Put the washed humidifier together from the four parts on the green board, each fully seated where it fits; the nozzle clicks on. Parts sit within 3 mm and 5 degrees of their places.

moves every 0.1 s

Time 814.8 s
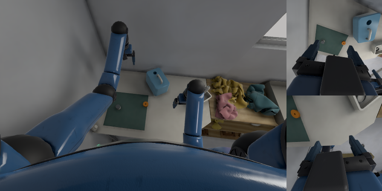C564 R563684324500600500600500503094e557651248 L473657385500600500600500503094e460621310

R500500500500500500478
R495502502500502500500 L500503499500499500500
R488504506501505500500 L499509498501498500500
R476509511501510500500 L497518493502495500500
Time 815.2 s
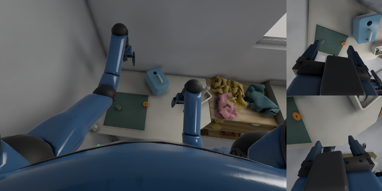C564 R560685325500600501600500500090e557651249 L473659385500600501600500505094e460622309

R464514516501515500500 L493525485502492500500
R457517520502518500500 L489528475503490500500
R455519521503519500500 L485529466504488501500
R455519521503519500500 L483526459505486501500
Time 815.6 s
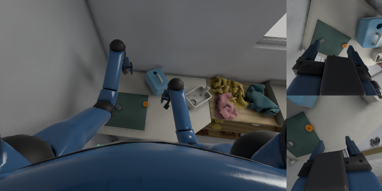C564 R541694334502600503596499471072e555651254 L468672372498600506597500522094e457634296

R456519520502519500500 L482523456504486501500
R456520520502519500500 L482520455504487501500
R456521520502519500500 L481519456504487502500
R457522520502519500500 L481518455503487502500
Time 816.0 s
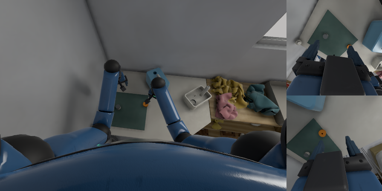C564 R521703343504600505583499445072e550649265 L460681353495599512591500542094e453646273

R458523520502519499500 L481516454503487502500
R464523517502517499500 L480515454503486502500
R473520512502513500500 L480515453503486502500
R484514507501509501500 L480514453503487503500
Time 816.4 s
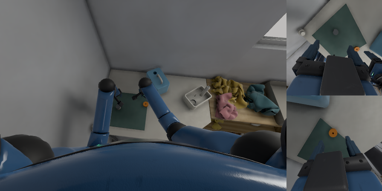C564 R508712348507600505570499428072e542645275 L453687335490598515582500558094e450651249

R494508503501505501500 L481513453503487503500
R499503501 L481512453503487503500
R500501500500500500500 L480512452503487503500
L480513452503487504500
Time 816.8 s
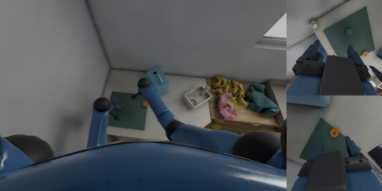C564 R506714350506600506567500425072e540645277 L444692314482597517569500573094e447649226

L480513453503487504500
L480514453503486503500
L479514453502486503500
L483513460501489504500
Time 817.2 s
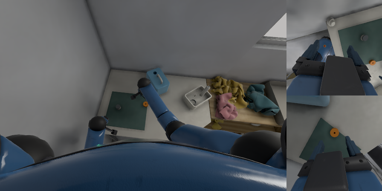C564 R506714350507600506567500425072e541644277 L434699291473595516550500586094e447642204

L488512471501492503500
L493510483501495502500
L497506493500497501500
L499503498
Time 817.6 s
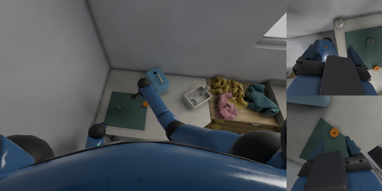C564 R506714350506600506567500425072e540645277 L432702284470594515544500590094e448638196

hold
hold
hold
R500502500 L501502500
R500509500e500509500 L500509500e499509500
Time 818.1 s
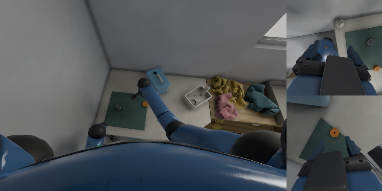C564 R506714350507600506567500426072e540644277 L432703284469594515544500590094e448638196

R500518500e500518499 L500518500e500518499
R500524500e500522499 L500523500e500522499
R500525501e500521500 L500525501e500521500
R500522500e500520500 L500523500e500521500
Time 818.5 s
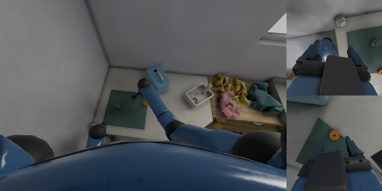C564 R506716350507600506567500426072e540644277 L432704284470594515544500590094e448638196

R500519500e500521499 L500520500e500520499
R500515500e501521499 L500515500e500520499
Re501515499 L500507500e500513499
R500501500
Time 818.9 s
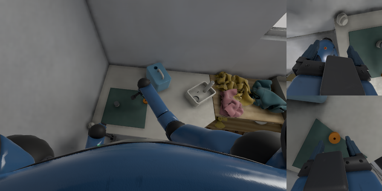C564 R506714350506600506567500426072e540645277 L432703284469594515544500590094e448638196

hold
hold
hold
R501503499
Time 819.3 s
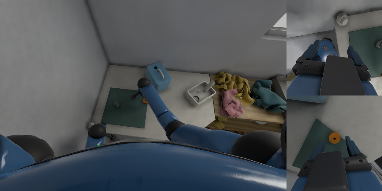C564 R506714350506600506567500426072e540644277 L432703284469594515544500590094e448638196

R501506499
R501511499
R500514500501500500490
R500515500
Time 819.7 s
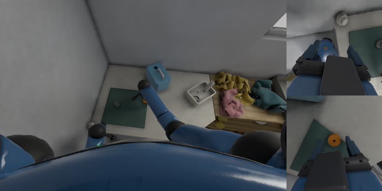C564 R507719349507600506567500425072e540644277 L432703284469594515544500590094e448638196

R500513500500500500480
R500509500
R500505500
hold
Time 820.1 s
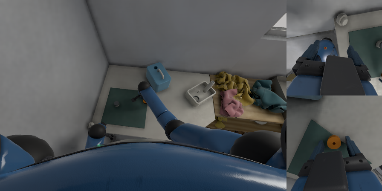C564 R507723349507600506567500425066e540644278 L432703284469594515544500590094e448638196

hold
R500499500500500500480
R500500500
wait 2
R500499500500500500496
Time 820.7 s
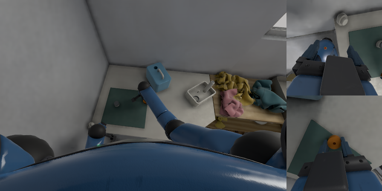C564 R507723349507600506567500425042e540644278 L432703284469594515544500590094e448638196

R500495500
R500488500
R500479500
R500473499
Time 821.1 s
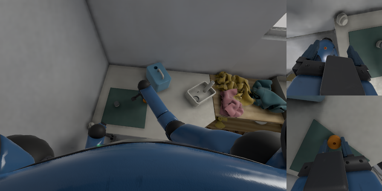C564 R507717349507600506567500425042e540644277 L432703284469594515544500590094e448638196

R500477499
R500485500
R500493500
hold
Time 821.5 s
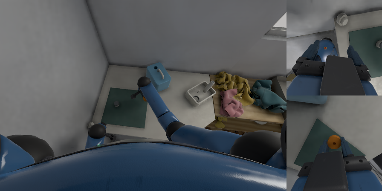C564 R507710349507600506567500425042e541645276 L432703284469594515544500590094e448638196

hold
R501497500500501500500
R504493501500503500500
R515489502500507500500
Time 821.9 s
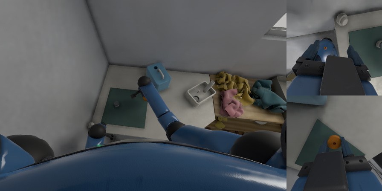C564 R507709349507600506565500424042e541645276 L432703284470594515544500590094e448638196

R527486504500511500500
R539486506500515500500
R547488508500517500500
R551491508500518500500
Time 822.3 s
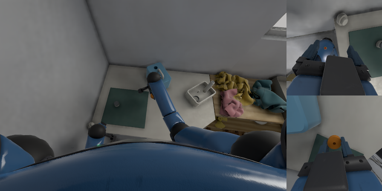C564 R523703352507600504548500412042e546646275 L432703284470594515544500590094e448638196

R552493508500519499500
R551495508500518499500
R551496508500518499500
R551496508500518499500
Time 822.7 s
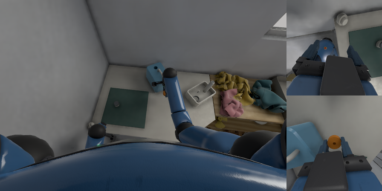C564 R546701356508600502521500402042e552646276 L432703284470594515544500590094e448638196

R552497509500518500500
R551498509500518500500
R551499508500519499500
R551500508500519499500
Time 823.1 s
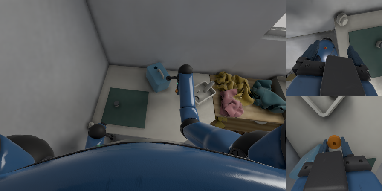C564 R568700360508600499493500400042e559645281 L432703284470594515544500590094e448638196

R551500508500518499500
R551501508500518499500
R551502508500518500500
R551504508500518500500
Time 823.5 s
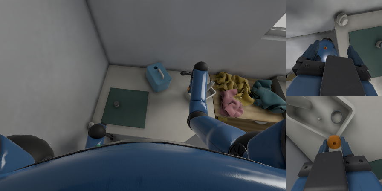C564 R591700364508600497466499406042e567640289 L432703284470594515544500590094e448638196

R549506508500517499500
R537507506501513499500
R524507504501509500500
R512505502500505500500
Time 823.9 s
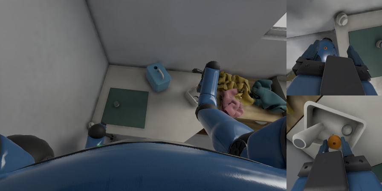C564 R607704367507600495447500415042e575635295 L432703284469594515544500590094e447638196

R504503501500502499500
hold
hold
hold
